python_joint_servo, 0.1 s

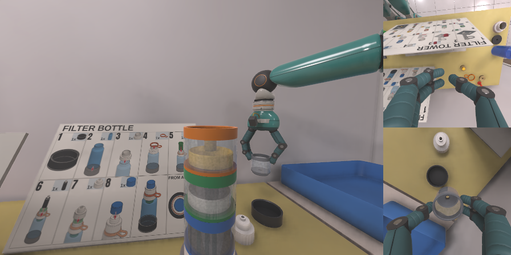R joints 97 66 -78 80 97 -85 -1, 567 -287 158, 0 0 -100, 80 60 0, 47, tips 0 -32 145, 12 32 146, -12 32 146. L joints 112 103 -75 99 -69 105 106, 404 442 340, 0 -1 -100, 14 99 -1, 7, tips 0 11 143, 12 -13 145, -12 -12 145. Torso joints 451. Base. Camera 196 -12 280, 99 -13 -7, -13 -99 0
right.servo_j([1.701, 1.143, -1.360, 1.395, 1.697, -1.487, -0.025])
right.gripper.move(0.047)
right.move_thumb(0.000, -0.032, 0.145)
right.move_index(0.012, 0.032, 0.146)
right.move_middle(-0.012, 0.032, 0.146)
left.servo_j([1.949, 1.803, -1.309, 1.731, -1.211, 1.825, 1.847])
left.gripper.move(0.007)
left.move_thumb(0.000, 0.011, 0.143)
left.move_index(0.012, -0.013, 0.145)
left.move_middle(-0.012, -0.012, 0.145)
torso.move(0.451)
base.move(0.000, 0.000, 0.000)

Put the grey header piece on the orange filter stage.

right.servo_j([1.714, 1.159, -1.350, 1.450, 1.709, -1.506, 0.018])
right.gripper.move(0.033)
right.move_thumb(0.000, -0.008, 0.137)
right.move_index(0.012, 0.012, 0.141)
right.move_middle(-0.012, 0.014, 0.142)
left.gripper.move(0.017)
left.move_thumb(0.000, 0.018, 0.146)
left.move_index(0.012, -0.017, 0.147)
left.move_middle(-0.012, -0.017, 0.147)
